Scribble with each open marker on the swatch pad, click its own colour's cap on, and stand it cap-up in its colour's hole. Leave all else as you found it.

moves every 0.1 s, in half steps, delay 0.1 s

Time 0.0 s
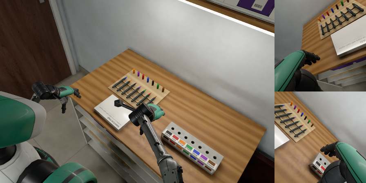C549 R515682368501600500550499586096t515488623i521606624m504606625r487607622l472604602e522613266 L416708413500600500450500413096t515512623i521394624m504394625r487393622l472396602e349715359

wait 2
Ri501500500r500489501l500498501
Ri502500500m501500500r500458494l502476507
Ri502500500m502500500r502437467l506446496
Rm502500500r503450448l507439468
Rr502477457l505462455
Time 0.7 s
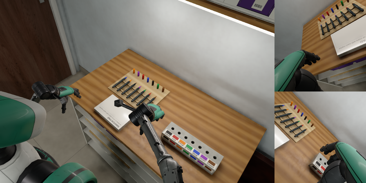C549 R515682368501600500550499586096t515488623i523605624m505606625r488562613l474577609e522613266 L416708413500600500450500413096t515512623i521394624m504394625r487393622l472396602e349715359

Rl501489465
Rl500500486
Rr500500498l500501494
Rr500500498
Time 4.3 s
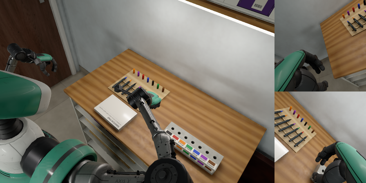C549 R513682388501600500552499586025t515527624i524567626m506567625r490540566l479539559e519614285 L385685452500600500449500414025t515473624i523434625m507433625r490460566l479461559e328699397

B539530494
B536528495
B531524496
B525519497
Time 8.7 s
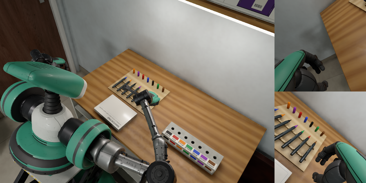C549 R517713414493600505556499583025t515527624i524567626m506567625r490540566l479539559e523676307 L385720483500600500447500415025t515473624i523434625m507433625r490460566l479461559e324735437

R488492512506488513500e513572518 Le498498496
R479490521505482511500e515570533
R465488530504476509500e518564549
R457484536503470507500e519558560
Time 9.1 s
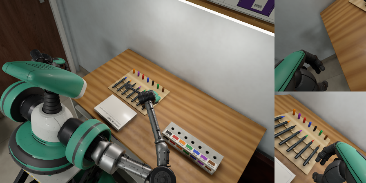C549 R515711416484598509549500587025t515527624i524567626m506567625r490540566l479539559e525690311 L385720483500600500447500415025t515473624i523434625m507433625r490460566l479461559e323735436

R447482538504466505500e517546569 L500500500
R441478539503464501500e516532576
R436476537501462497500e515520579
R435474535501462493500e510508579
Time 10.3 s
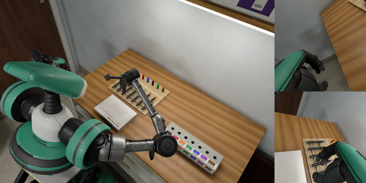C549 R484700432492600498488501599025t515527624i524567626m506567625r490540566l479539559e531697349 L385720483500600500447500415025t515473624i523434625m507433625r490460566l479461559e324735437

hold
R496510515499492503500 L519494498500504500500e489480514
R492520535499484503500 L541486494500506500500e477452531
R489534561500474504500 L567478488500510500500e462412551
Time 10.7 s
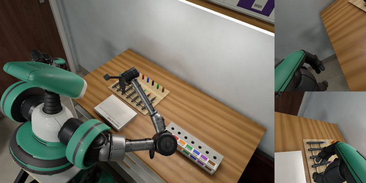C549 R484701434492600497485501599025t515527624i524567626m506567625r490540566l479539559e531697351 L387720483500600500446500416025t515473624i523434625m507433625r490460566l479461559e323734437

R485544577502466504500 L585474482499514498500e469390561
R484550583500464504500 L586476480499514498500e489398562
R485546582502466504500 L579476481498514496500e511418557
R484548583503464505500 L578474479498514496500e546460560
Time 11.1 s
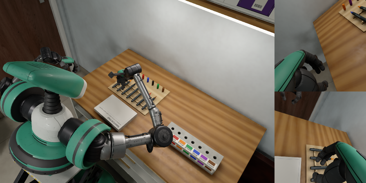C549 R481709448490599494464502593025t515527624i524567626m506567625r490540566l479539559e527702363 L402715480499600500439500421025t515473624i523434625m507433625r490460566l479461559e318713449

R482550590503460505500 L586470477498514496500
R484552594501460506500 L596468475499516498500
R484550589501462506500 L598468474502516499500e607492558
R486542573502468504500 L597468470502518499500e591470548
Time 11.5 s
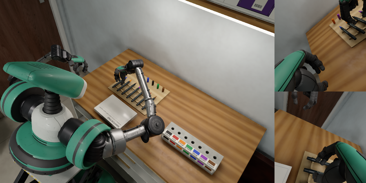C549 R477719466488599491440500580025t515527624i524567626m506567625r490540566l479539559e519706379 L420709476500600499431499427025t515473624i523434625m507433625r490460566l479461559e333710463

R489530552503478501500 L593468472502518499500e586464537
R494516529503488501500 L591470473501518497500e592476527
R497504512 L591472473501518497500e591478519
L579478476500516500500e571470515
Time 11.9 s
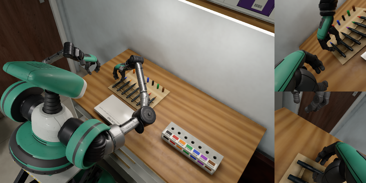C549 R475726478488599489427498568025t515527624i524567626m506567625r490540566l479539559e510705390 L440703470500600500423500437025t515473624i523434625m507433625r490460566l479461559e353704471

R500498500 L558482482502512499500e546468509
L534490488e524482504
hold
L502498499499500498500
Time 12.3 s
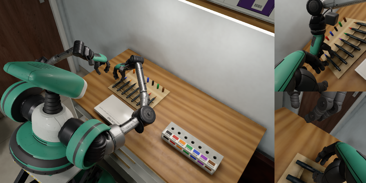C549 R475726478488599490427498568025t515527624i524567626m506567625r490540566l479539559e510706390 L453700466499600500417500444025t515473624i523434625m507433625r490460566l479461559e365698474

hold
hold
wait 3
R501498497 L499498498
hold
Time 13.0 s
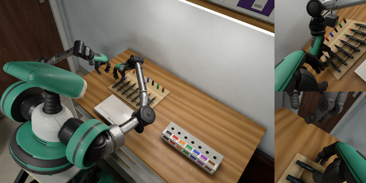C549 R475726478488599490427498568025t515527624i524567626m506567625r490540566l479539559e510706390 L453699466500600500417500444025t515473624i523434625m507433625r490460566l479461559e365698474

R500498500
hold
R500502500
R499514498
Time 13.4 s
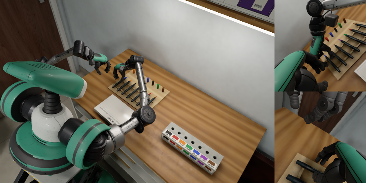C549 R475726478488599490427498568025t515527624i524567626m506567625r490540566l479539559e510705390 L453699466500600500417500444025t515473624i523434625m507433625r490460566l479461559e365698474

R500528500502500499500
R498534501
R498532501502500499500
R500520500
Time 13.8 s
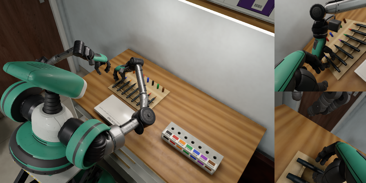C549 R475731478488599490427498568025t515527624i524567626m506567625r490540566l479539559e510708389 L453699466500600500417500444025t515473624i523434625m507433625r490460566l479461559e365698474

hold
hold
Rt500503500i500496500m500497500
Rt500505500i500494500m500495500
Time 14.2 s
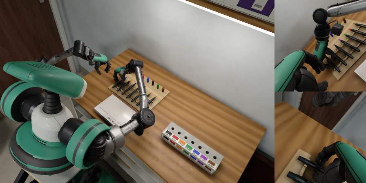C549 R475734478488599491427497568025t515527624i524566626m506567625r490540566l479539559e510709389 L453699466500600500417500444025t515473624i523434625m507433625r490460566l479461559e365698474

Rt500505500i500494500m500495500
Rt500505500i500493500m500495500
Rt500505500i500494500m500495500
Rt500505500i500493500m500495500
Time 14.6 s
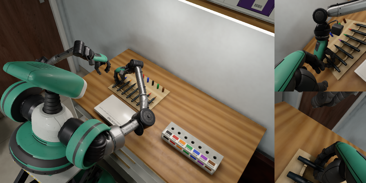C549 R475734478488599491427497568012t515533625i524559626m506560625r490540566l479539559e510709389 L453699466500600500417500444025t515473624i523434625m507433625r490460566l479461559e365698474

Rt500499500i500498499m500495500
Rt500505498i499495498m500498499
Rt501512496i498493497m500497497r500501498l500500498
Rt501518494i498491497m500495497r500500497
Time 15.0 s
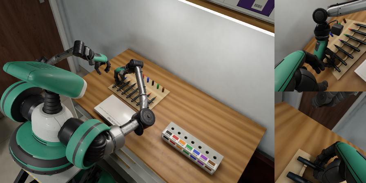C549 R475734478488599491427498568010t515533625i524557626m506558626r490540566l479539559e510709389 L453699466500600500417500444025t515473624i523434625m507433625r490460566l479461559e365698474

Rm500494497r500500497l501500497
Ri498490496r500500497
R500500500r500500497l501501498
Rt502516495r500500497l500500498
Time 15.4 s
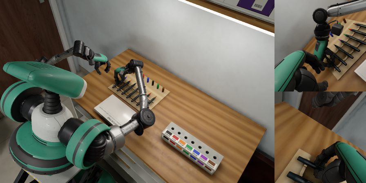C549 R475734478488599491427497568008t515534624i524557626m507558625r490540562l479539556e510709389 L453699466500600500417500444025t515473624i523434625m507433625r490460566l479461559e365698474

Rr500500497l500500498
hold
Rr500501497l500501498
R499496498
R499482498
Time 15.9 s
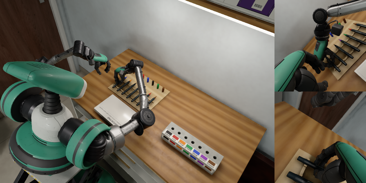C549 R475734478488599491427498568008t515534624i524557626m507558625r490540558l479540553e510709389 L453699466500600500417500444025t515473624i523434625m507433625r490460566l479461559e365698474

R501464493499502503500r500501499l500501499
R503452468498508514500
R504452438497514526500 L503500501
R507458406496518535500i498491497r499501499l500501499e551534410 L520504506500502500500
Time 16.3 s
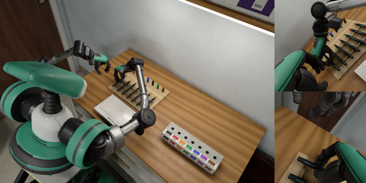C549 R475728476484598491429495570008t515534624i524557626m507558625r490541557l478541552e512708387 L453699466500600500417500444025t515473624i523434625m507433625r490460566l479461559e365698474

R509466388494520538500e552538385 L541508512
R509474379493520536500 L567514520500504500500
R509476379492520535500 L585520526500506500500
R510478376489520534500 L594524531500506500500
